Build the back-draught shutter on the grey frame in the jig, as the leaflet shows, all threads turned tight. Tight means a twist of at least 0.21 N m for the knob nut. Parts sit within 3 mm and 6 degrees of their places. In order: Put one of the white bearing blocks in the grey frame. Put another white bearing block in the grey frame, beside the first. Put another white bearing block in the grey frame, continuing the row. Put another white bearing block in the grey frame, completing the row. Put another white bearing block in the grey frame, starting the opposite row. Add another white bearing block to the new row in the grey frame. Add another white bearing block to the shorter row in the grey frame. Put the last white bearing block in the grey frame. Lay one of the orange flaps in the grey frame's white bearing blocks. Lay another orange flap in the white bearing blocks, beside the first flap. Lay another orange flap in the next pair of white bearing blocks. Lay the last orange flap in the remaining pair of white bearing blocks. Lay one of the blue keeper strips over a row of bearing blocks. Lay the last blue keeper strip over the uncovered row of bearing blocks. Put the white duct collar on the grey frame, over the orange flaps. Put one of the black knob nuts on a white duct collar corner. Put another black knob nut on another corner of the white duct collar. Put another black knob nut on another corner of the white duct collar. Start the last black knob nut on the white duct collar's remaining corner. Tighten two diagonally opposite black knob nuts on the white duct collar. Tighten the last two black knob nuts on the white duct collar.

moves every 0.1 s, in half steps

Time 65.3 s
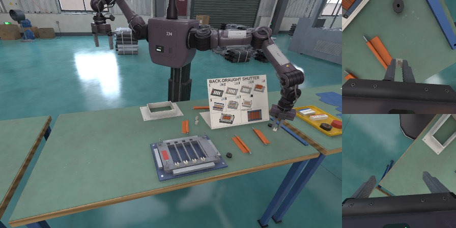C533 R399562522500600500587500451110e404489599 L644644442501600500586499449015e619537501

L418482488502536501500
L417484489502536501500
L418486490499536502500
L418488490499536502500
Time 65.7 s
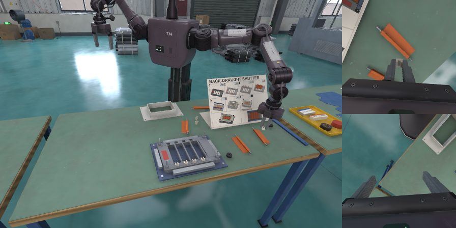C533 R399562522500600500587500451110e404489599 L627640439501600500568500427015e619534503

L417490489500536500500e500506494
L417490489500536500500
L417490489499536502500
L418492490499536502500
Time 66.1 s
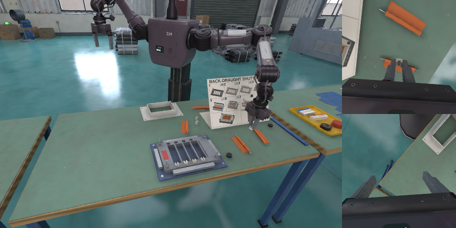C533 R399562522500600500587500451110e404489599 L608639436500600499545499411015e618535502

L417492489497536503500
L417492489495536503500
L418494488493536502500
L418496488496536502500
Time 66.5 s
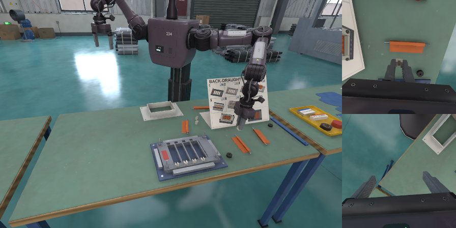C533 R399562522500600500587500451110e404489599 L590638433498600496519496402015e618536498

L418496488496536502500
L417496489494536500500
L417496489494536500500
L417496489494536500500
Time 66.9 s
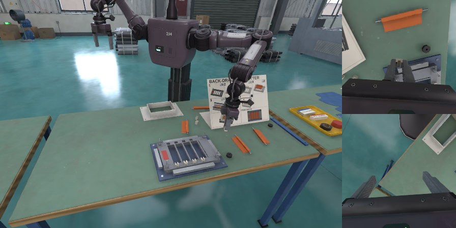C533 R399562522500600500587500451110e404489599 L572637430496600493491493401015e615539490

L417496489492536501500
L417496489492536501500
L420496489493536499500
L418498488493536499500
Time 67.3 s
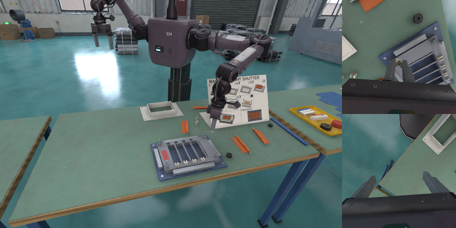C533 R399562522500600500587500451110e404489599 L553637427494599489464488408015e611544481

L417498489493536499500
L417498489494536498500
L418498488493536496500e458524445
L418498488491536498500e455516448
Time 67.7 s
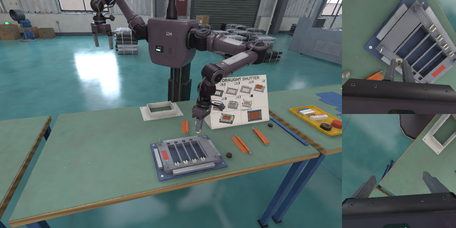C533 R399562522500600500587500451110e404489599 L535637424492599486439484422015e603550470

L418496488491536498500
L420498489493536496500
L420502489493536496500
L418506488491534498500
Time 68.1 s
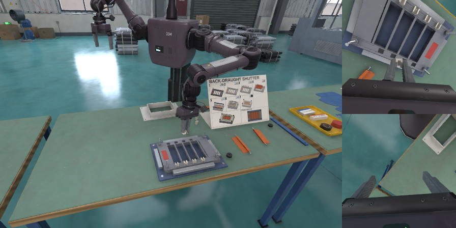C533 R399562522500600500587500451110e404489599 L517637421491598482420482443015e592553460

L420512489490534497500
L426522491491536495500
L438538492491534495500
L454550495491530498500
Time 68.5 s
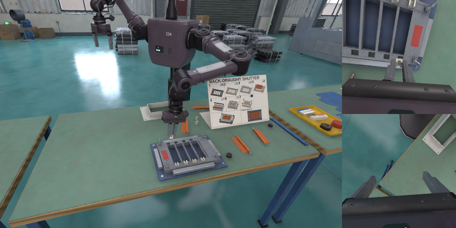C533 R399562522500600500587500451110e404489599 L501644418489597479407482467015e579558452

L476546498493522499500
L494534500496512499500
L502516501
hold
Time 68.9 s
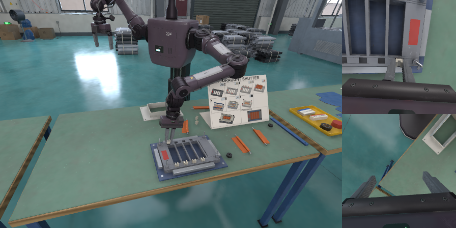C533 R399562523500600500587500451110e404489599 L499650418488597477405482475015e576561452

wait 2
L502500501
hold
L500498500
hold
